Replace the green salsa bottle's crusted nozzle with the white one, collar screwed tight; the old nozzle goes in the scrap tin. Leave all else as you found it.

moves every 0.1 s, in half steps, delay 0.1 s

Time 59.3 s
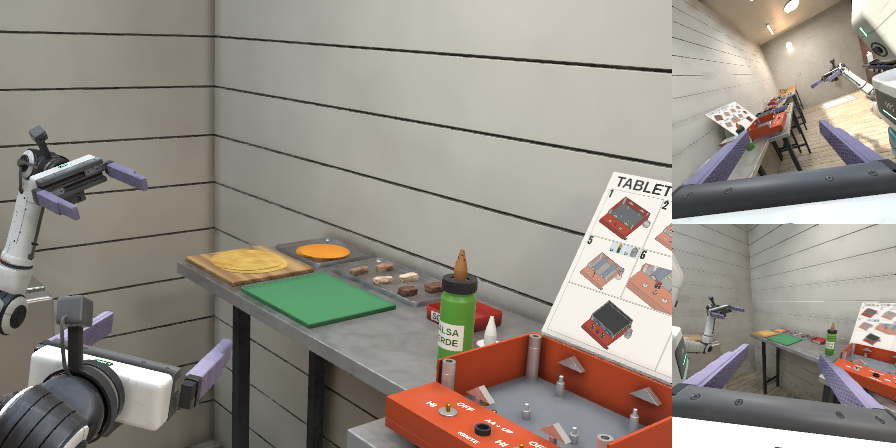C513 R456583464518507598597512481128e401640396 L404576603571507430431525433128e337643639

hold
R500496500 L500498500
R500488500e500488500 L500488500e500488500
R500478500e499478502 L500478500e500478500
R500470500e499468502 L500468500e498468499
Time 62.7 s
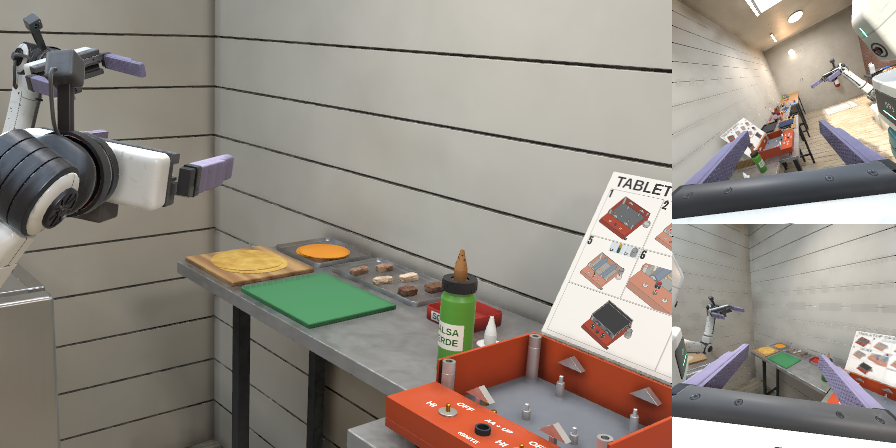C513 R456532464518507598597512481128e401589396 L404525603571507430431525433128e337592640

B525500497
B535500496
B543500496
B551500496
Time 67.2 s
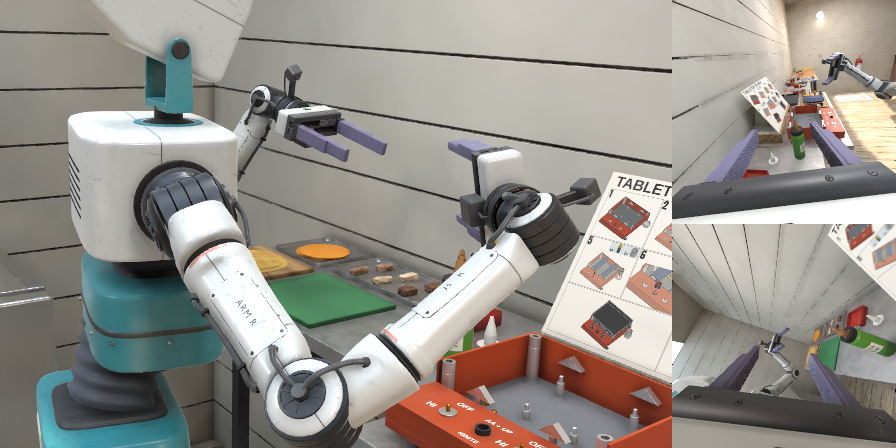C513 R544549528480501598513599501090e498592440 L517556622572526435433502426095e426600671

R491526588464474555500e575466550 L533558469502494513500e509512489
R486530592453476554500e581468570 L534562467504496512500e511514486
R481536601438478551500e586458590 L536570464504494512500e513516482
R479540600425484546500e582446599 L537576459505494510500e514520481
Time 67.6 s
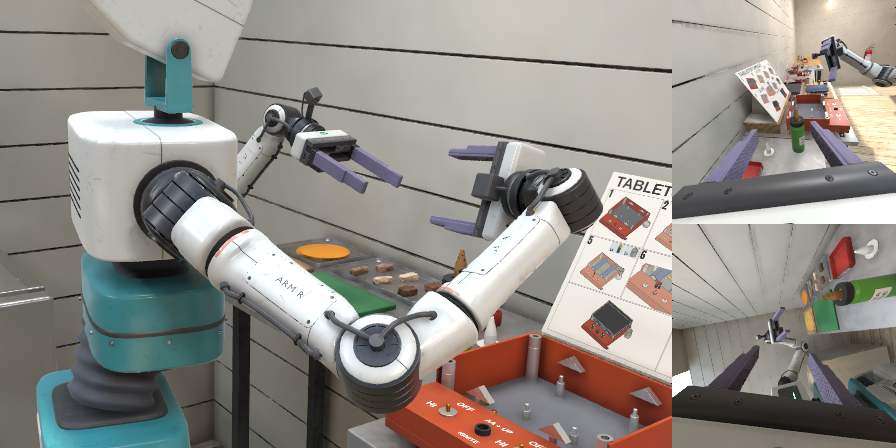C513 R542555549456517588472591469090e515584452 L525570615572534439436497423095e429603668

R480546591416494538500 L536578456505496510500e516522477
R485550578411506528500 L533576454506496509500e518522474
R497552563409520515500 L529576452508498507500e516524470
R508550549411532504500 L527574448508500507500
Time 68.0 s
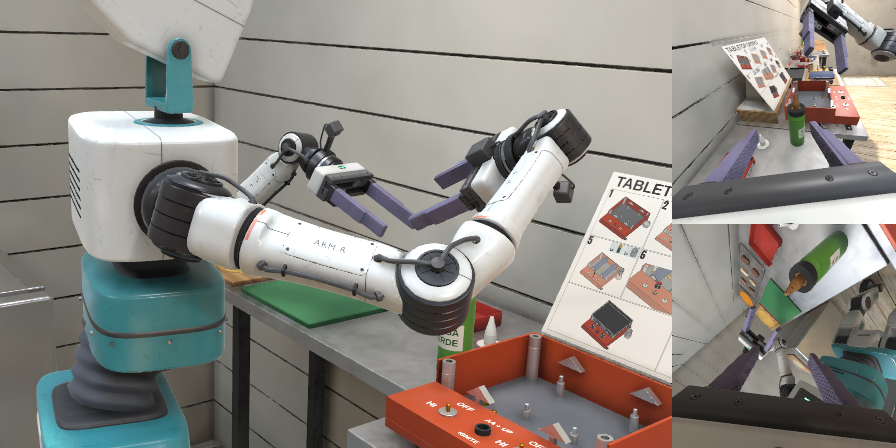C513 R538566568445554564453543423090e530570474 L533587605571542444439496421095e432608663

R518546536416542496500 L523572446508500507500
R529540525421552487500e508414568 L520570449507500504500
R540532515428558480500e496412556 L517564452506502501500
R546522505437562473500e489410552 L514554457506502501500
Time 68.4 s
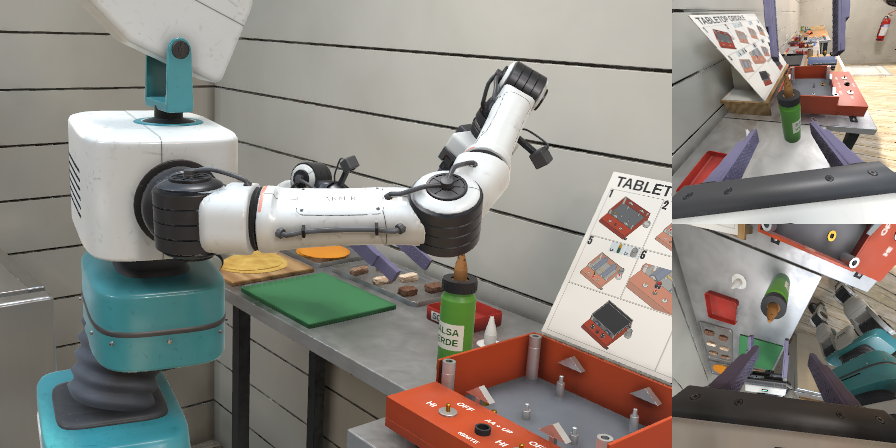C513 R543576575466588533428498431090e535552492 L538603593569548446439498421095e435613656

R549514497448562471500e482412545 L511544462504502500500
R544506494459554471500e478420540 L507530474503502499500
R535502493471542475500e479440534 L503514488
R521500496482526484500e486466527
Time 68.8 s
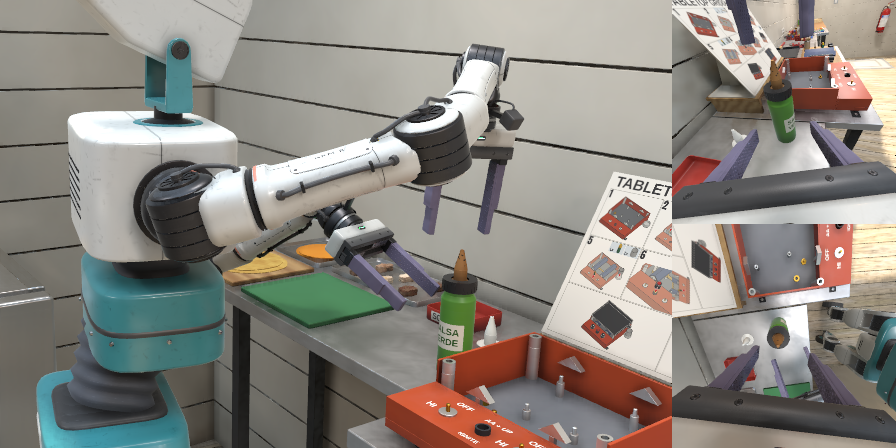C513 R553578575495600505405497470090e531533502 L540611586568550446438500422095e437617651

R508502498492512493500
R503502499
hold
hold
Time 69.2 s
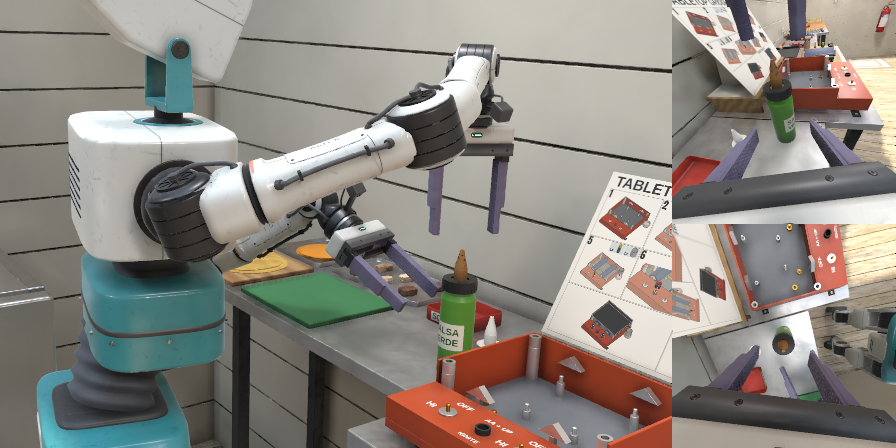C513 R555578574500600500402500479090e529529506 L540612586568550446438500422095e437617650

hold
hold
hold
R497500501
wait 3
R502520501 L516512489
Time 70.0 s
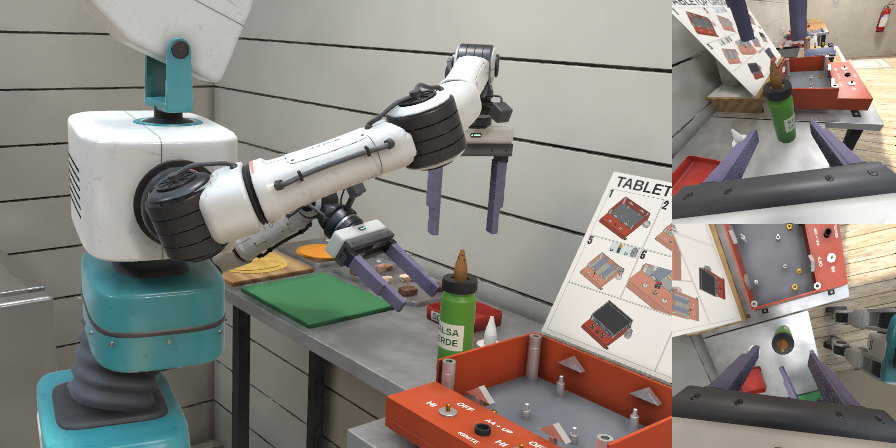C513 R554579574500600500402500478090e529529505 L540612586568550446438500422095e437617651

R503542499500500500486 L533526476502500501485
R504558500 L548536464
R504564500 L557542457
R502564501 L555544456
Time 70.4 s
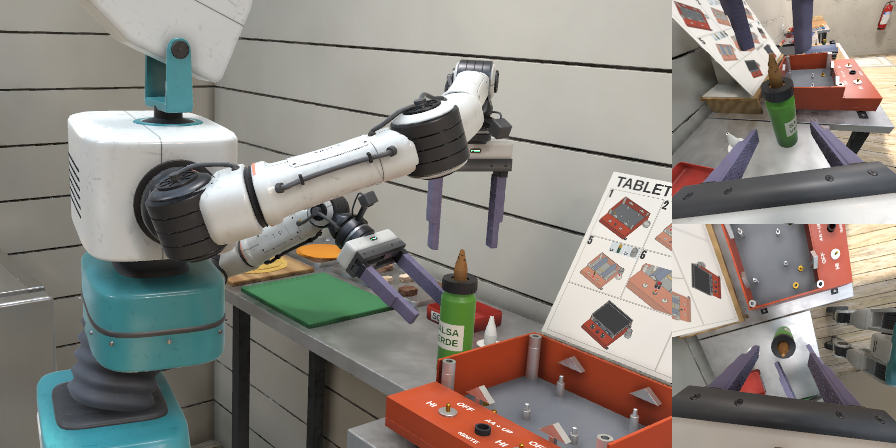C513 R555586574500600500402500478090e531532504 L547617581567551446438500422095e441618646

R500560500 L551540458
R500552500 L545532464
R500542500 L537526471
R500524500 L521514485
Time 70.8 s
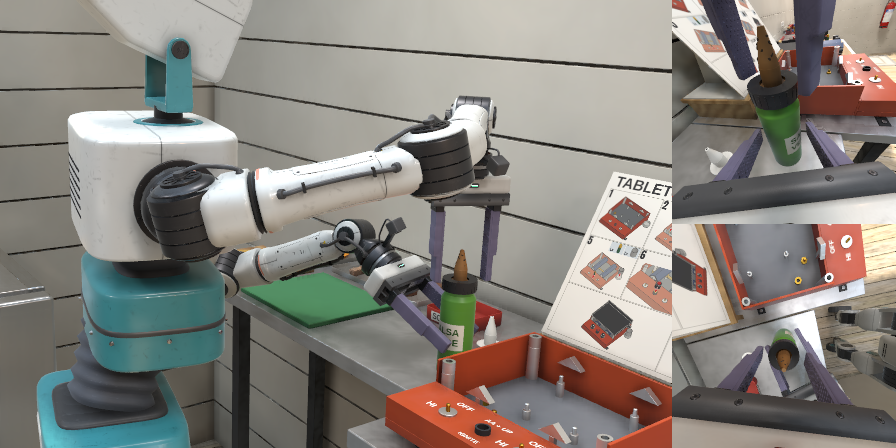C513 R555600574500600500402500478076e533538503 L558626572567551446437500422080e449619637

L506504494
hold
hold
R500500500
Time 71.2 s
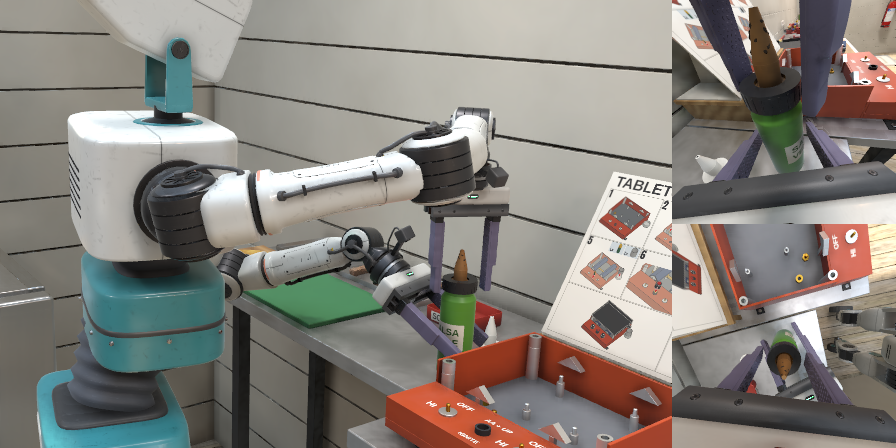C513 R555603574500600500402500478076e533540502 L561627570568551446438500422080e451619635

hold
R500500500500500500475 L499500502500500500470
hold
L500500500
hold
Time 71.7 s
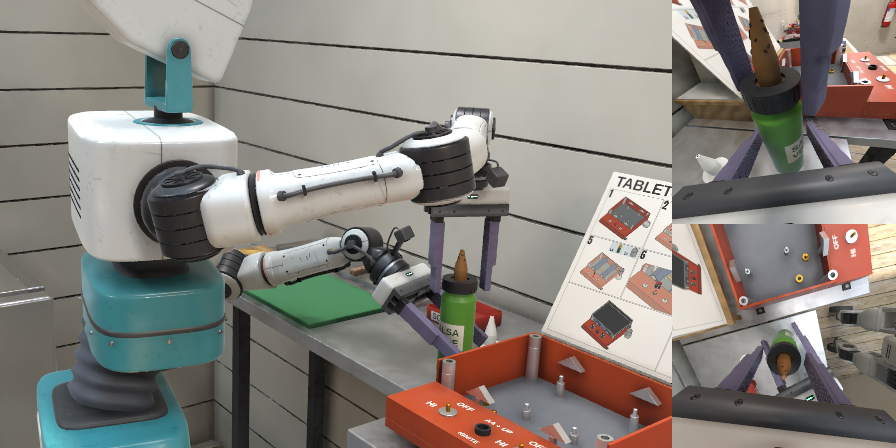C513 R555603574500600500402500478074e533540502 L561627570568551446438500422080e450619635

hold
hold
hold
R500500500500500500494
R500500500500472500500 L500500500500500500492
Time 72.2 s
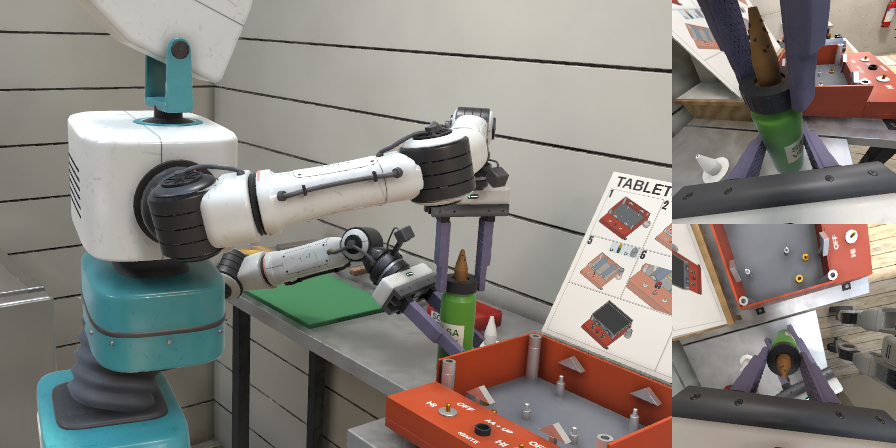C513 R555603574500600500402500478056e533540502 L561627570568551446438501422057e451619635

R500500500500426500500
R500500500500394500500
R500500500500386500500
R500500500500384500500
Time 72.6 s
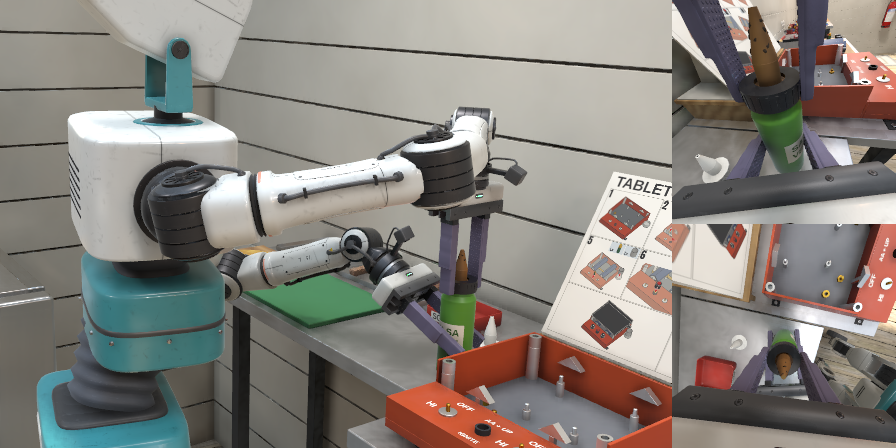C513 R555603574500600500431500428056e533541503 L561627570568550447438501422057e450619635

R498500499500382500500
R498500499500384500500 L502500501499500502500
R498500499500384500500
R498500499500382500500
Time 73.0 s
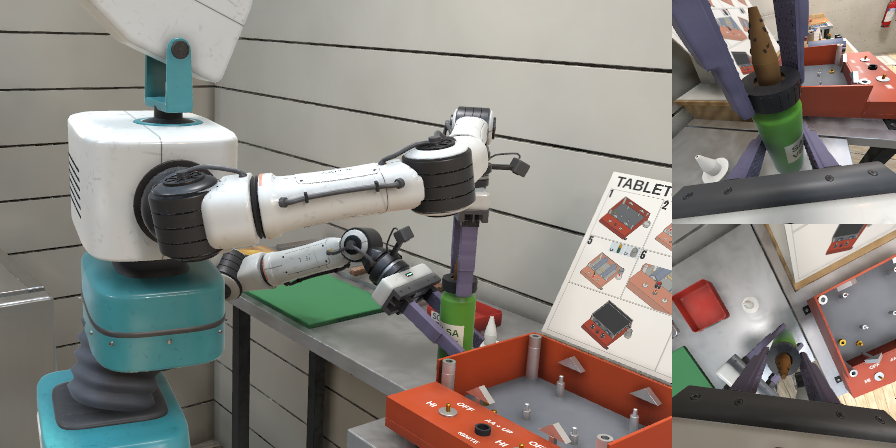C513 R555603574500600500513500401056e534543503 L561627570568550447438501422057e450619635

R498500499500384500500
R498500499500384500500
R498500499500384500500
R499500497500384500500
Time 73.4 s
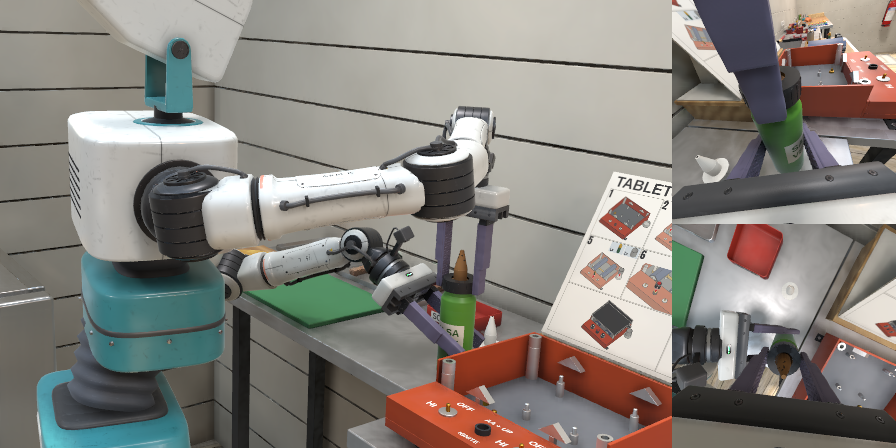C513 R555603575500600500585500448056e534545503 L561627570568550447438501422057e450619635

R501500498500382500500e500498500
R501500498500382500500
R501500498500384500500
R501500498500384500500
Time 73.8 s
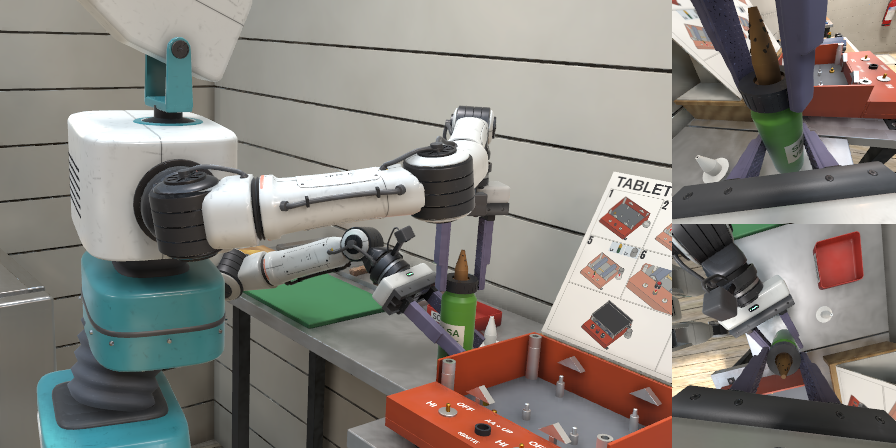C513 R555602575499600500594500534056e534545503 L561627570568551447438501422057e451618635

R501500498500384500500
R501500498501384498500
R501500498501384498500
R501500498500384500500
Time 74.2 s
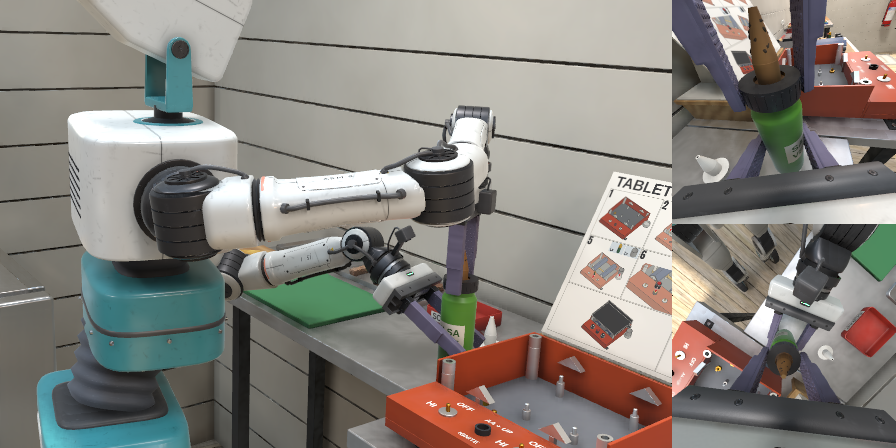C513 R555602575500600500533500594056e534546503 L561627570568551447438501422057e451618635

R501500498500384500500
R501500498500384500500
R500500500500384500500
R500500500500410500510
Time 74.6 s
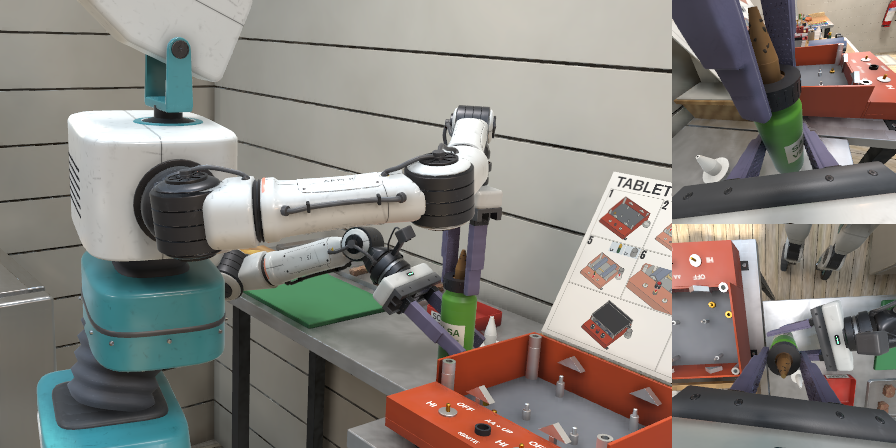C513 R555602574500600500448500585056e534547503 L561627570568551447438500422057e451618635

R500500500500456500500
hold
hold
hold
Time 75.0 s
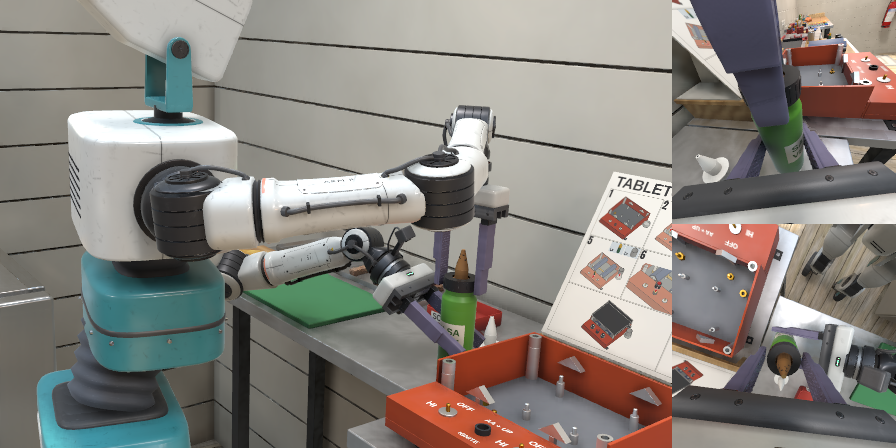C513 R555602574500600500425500566066e534548503 L561627570568551446438500422057e451618635

hold
R500500500500528500500
R500500500500574500500
R500500500500606500500
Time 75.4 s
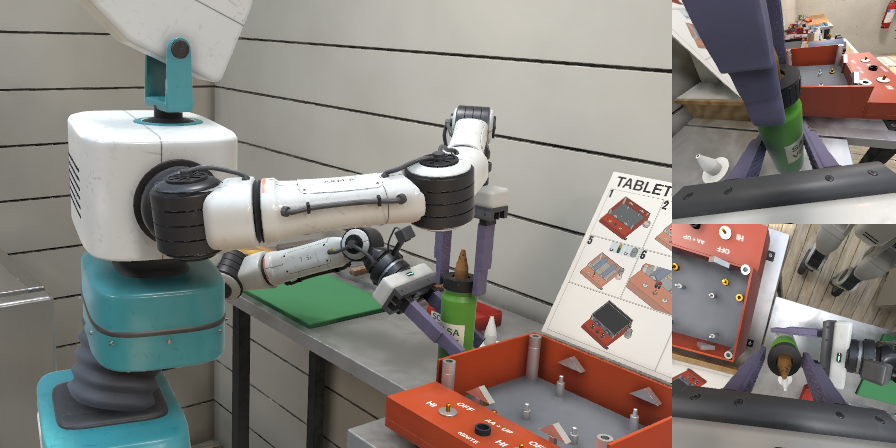C513 R555602574500600500437500577066e534548503 L561627570568550446438500422057e451618635

R500500500500614500500
R502500501500616500500e498490499
R502500501500616500500
R500500500500616500500
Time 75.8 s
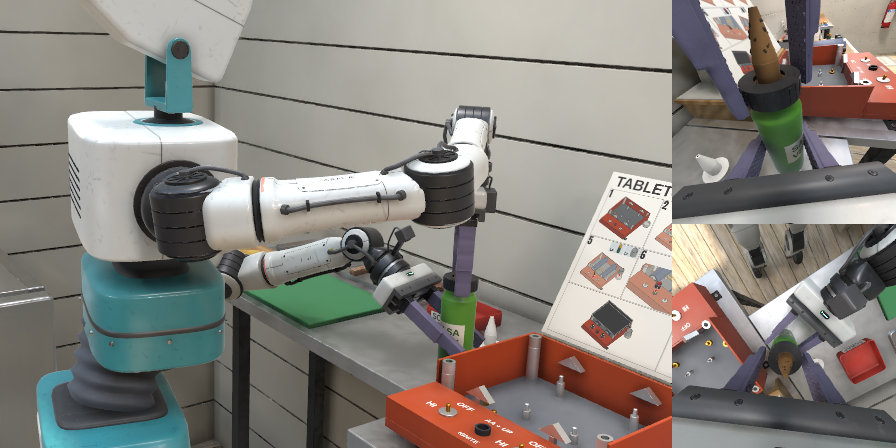C513 R555602574500600500519500598066e534547503 L561627570568550446438500422057e451619635

R498500499500616500500
R500500500500616500500
R500500500500616500500
R500500500500616500500
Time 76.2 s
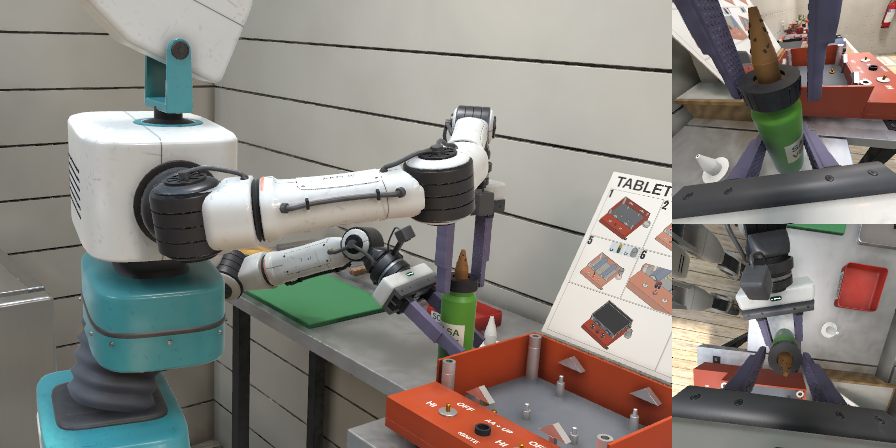C513 R555602574500600500588500548066e534546503 L561627570568551446438500422057e451619635

R500500500500616500500
R500500500500616500500
R500500500500616500500
R500500500500616500500
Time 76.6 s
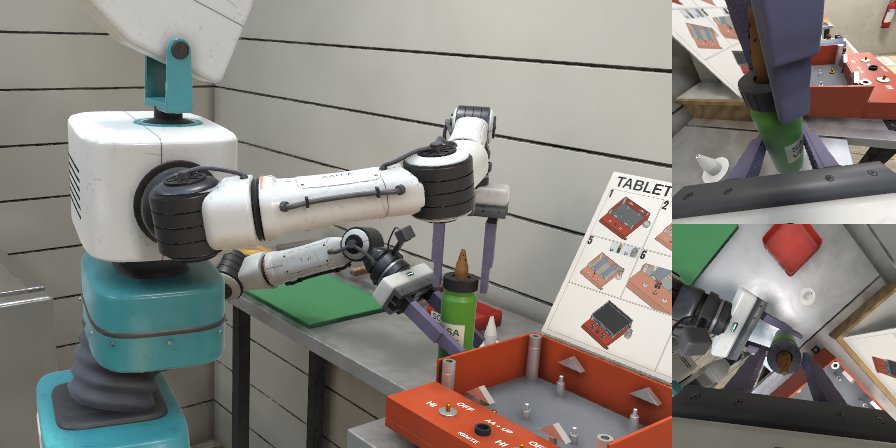C513 R555602574500600500592500462066e534545503 L561627570568551446438500422057e451619635

R500500500500616500500e498488499
R500500500500616500500
R500498500500616500500
R500500500500616500500
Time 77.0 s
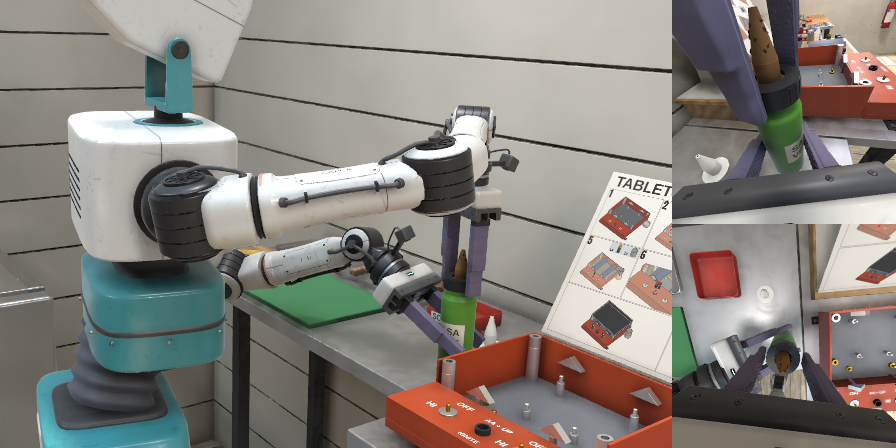C513 R555602574500600500528500404066e533543503 L561627570568551446438500422057e451619635

R500500500500616500500
R500500500500616500500
R500500500500616500500
R499500502500616500500
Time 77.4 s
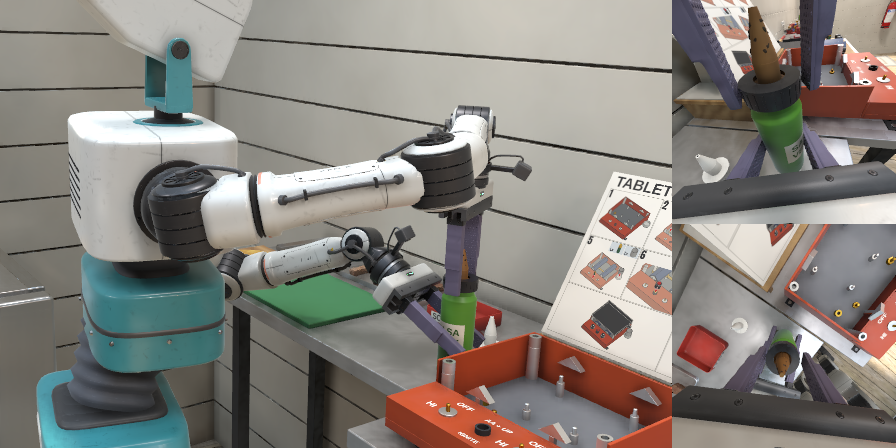C513 R555602574500600500443500418066e533542502 L561627570568551446438500422057e451619635

R499500502499616502500
R500500500499590502485
R501500498500544500500
hold
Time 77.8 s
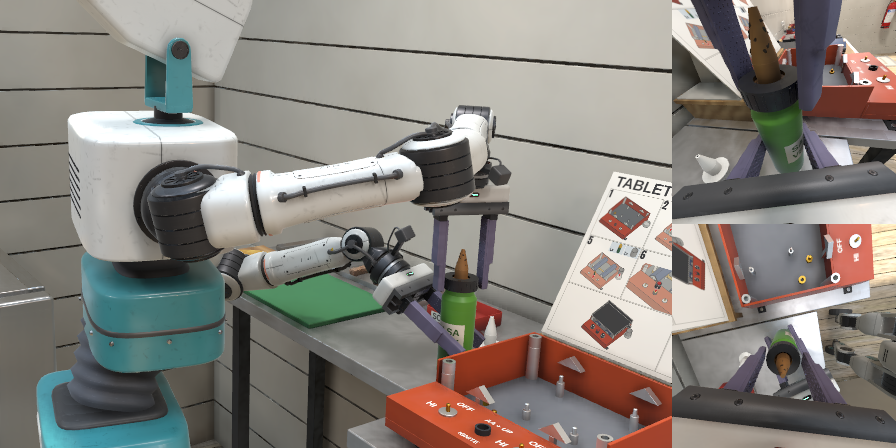C513 R555602574500600500403500477066e533540503 L561627570568550446438500422057e451619635

hold
L500500500
hold
R498500499500500500494
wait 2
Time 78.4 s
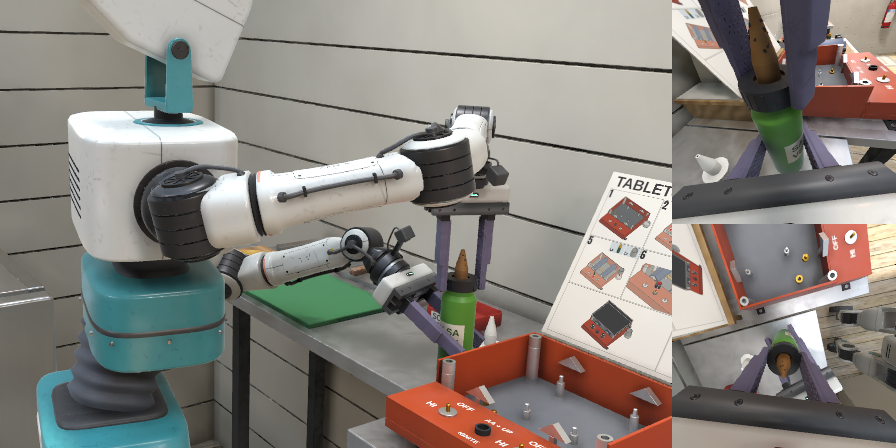C513 R555602574500600500402500478055e533540502 L561627570568550446438500422057e451619635

hold
R499500502499450502500e498496503
R499500502500400500500
R500500500500384500500
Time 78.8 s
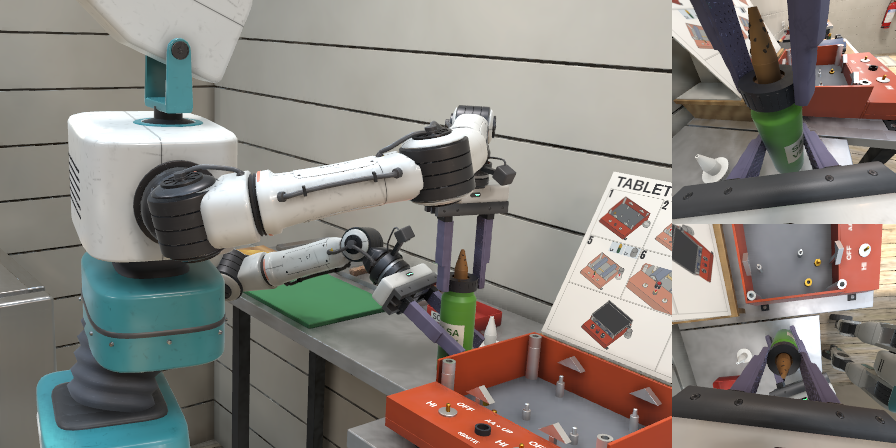C513 R555602574500600500411500454055e533540503 L561627570568550446438500422057e451619635

R498500499500384500500
R498500499500384500500
R498500499500384500500
R498500499500382500500
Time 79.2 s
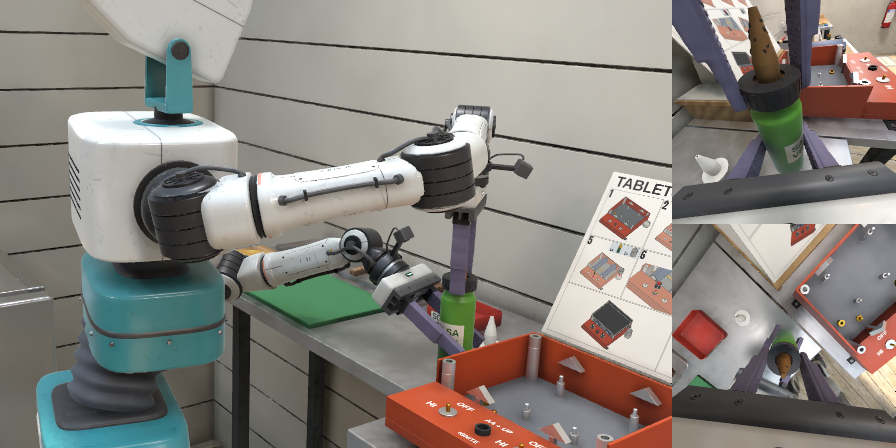C513 R555602574500600500480500402055e533542503 L561627570568550446438501422057e450619635

R498500499500382500500
R500500500500384500500
R500500500500384500500
R499500497500384500500
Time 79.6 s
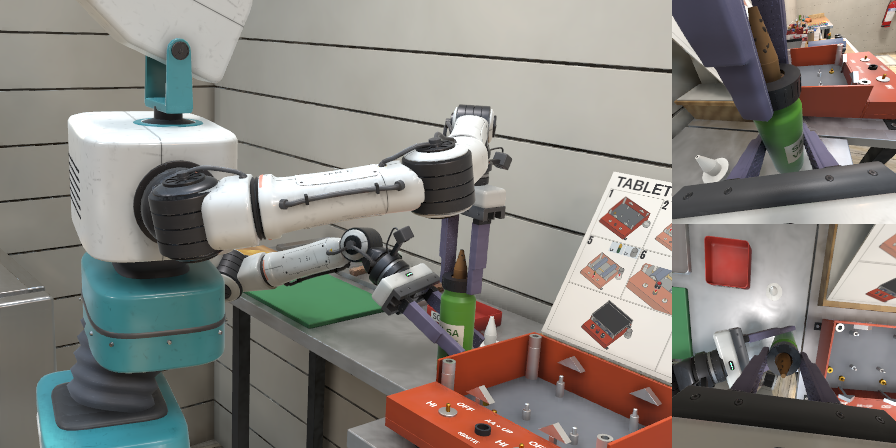C513 R555602575500600500563501423055e534544503 L561627570568550447438501422057e450619635

R499500497500384500500
R499500497500384500500
R501500498500384500500
R501500498501384498500
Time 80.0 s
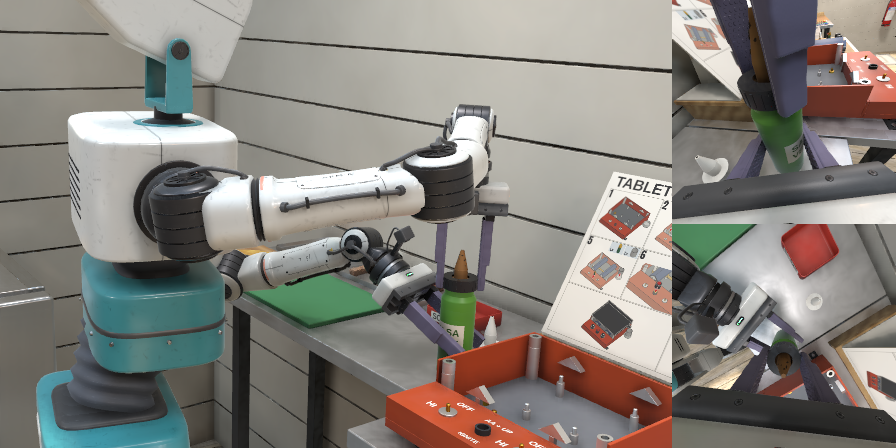C513 R555602575499600500600501501055e534545503 L561627570568551447438501422057e451619635

R501500498501384498500
R501500498500384500500e499498497
R501500498500384500500
R501500498500384500500
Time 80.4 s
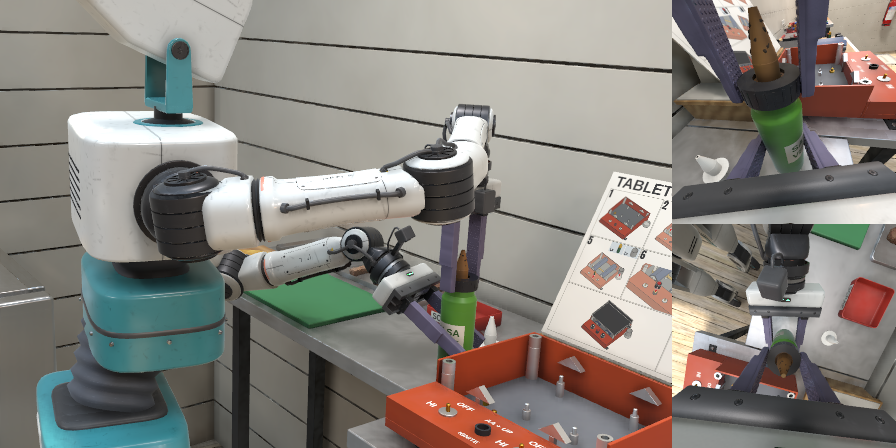C513 R555602575500600500563500578055e534546503 L561627570568551447438501422057e451619635

R501500498500384500500
R501500498500382500500
R501500498500382500500
R500500500500384500500
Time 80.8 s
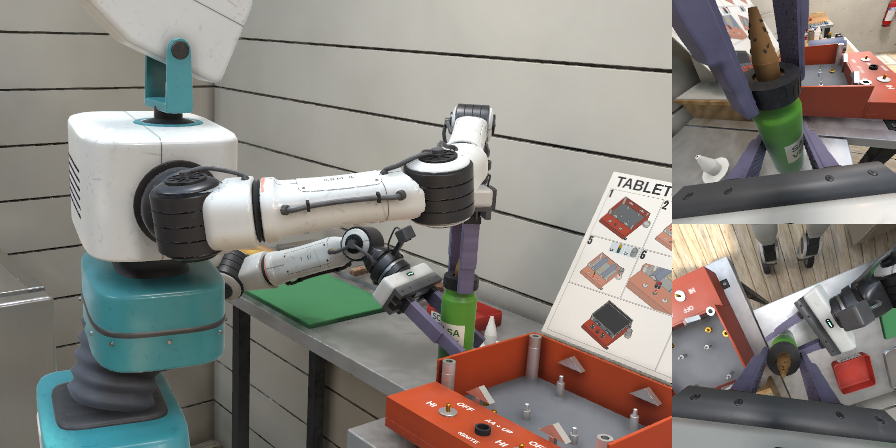C513 R555602574500600500478500598055e534547504 L561627570568551447438500422057e451619635

R500500500500392500511
R500500500500432500500
hold
hold
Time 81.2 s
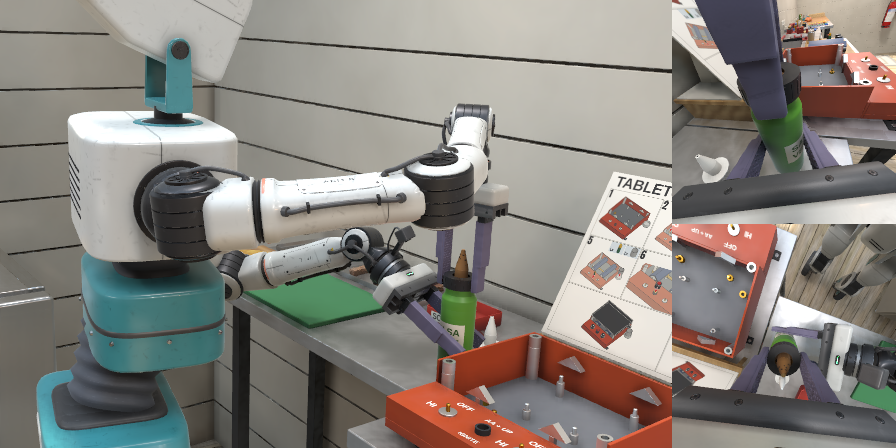C513 R555602574500600500425500566055e534547504 L561627570568551447438500422057e451619635

hold
hold
R500500500500508500500
R500500500500548500500
